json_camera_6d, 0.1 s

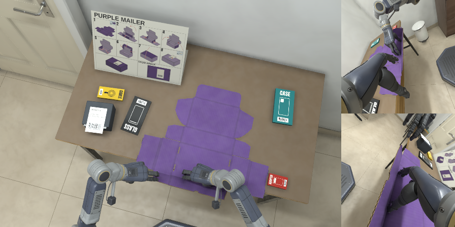R 115 286 1464, -1 31 95, -94 -33 10, 96, tips 14 -13 123, 24 106 124, 6 107 125, -10 40 66, -22 39 60. L -115 264 1384, 9 30 95, -99 13 5, 96, tips 15 12 123, 24 -106 124, 6 -106 125, -10 -40 66, -21 -39 60. Base. Camera 2279, -1 -32 -95
{"right": {"position": [0.115, 0.286, 1.464], "rotation": [-0.348, 0.891, -0.290, -0.938, -0.333, 0.099], "gripper": 0.096, "thumb": [0.014, -0.013, 0.123], "index": [0.024, 0.106, 0.124], "middle": [0.006, 0.107, 0.125], "ring": [-0.010, 0.040, 0.066], "little": [-0.022, 0.039, 0.060]}, "left": {"position": [-0.115, 0.264, 1.384], "rotation": [0.105, 0.945, -0.308, -0.990, 0.127, 0.055], "gripper": 0.096, "thumb": [0.015, 0.012, 0.123], "index": [0.024, -0.106, 0.124], "middle": [0.006, -0.106, 0.125], "ring": [-0.010, -0.040, 0.066], "little": [-0.021, -0.039, 0.060]}, "base": [0.000, 0.000, 0.000]}

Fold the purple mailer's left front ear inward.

{"right": {"position": [0.120, 0.273, 1.467], "rotation": [-0.482, 0.833, -0.270, -0.876, -0.461, 0.142], "gripper": 0.096, "thumb": [0.015, -0.013, 0.123], "index": [0.025, 0.106, 0.124], "middle": [0.006, 0.107, 0.125], "ring": [-0.010, 0.040, 0.066], "little": [-0.021, 0.039, 0.060]}, "left": {"position": [-0.121, 0.293, 1.377], "rotation": [0.094, 0.943, -0.319, -0.991, 0.118, 0.057], "gripper": 0.096, "thumb": [0.016, 0.011, 0.123], "index": [0.024, -0.106, 0.124], "middle": [0.006, -0.106, 0.125], "ring": [-0.011, -0.040, 0.067], "little": [-0.021, -0.038, 0.060]}, "base": [0.000, 0.000, 0.000]}
